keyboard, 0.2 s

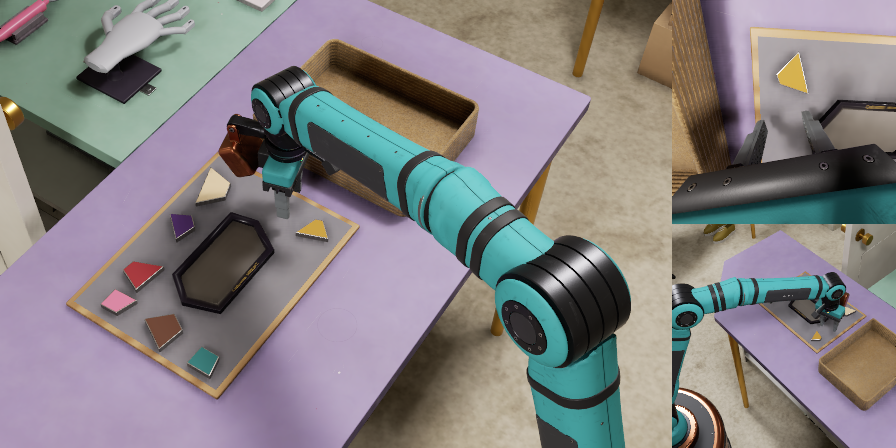R -61 1251 1040, 0 100 0, -30 0 -95, 49. Camera 1301, 1 79 62, 100 -1 0

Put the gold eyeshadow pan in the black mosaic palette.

> d26 f3 s22 q3
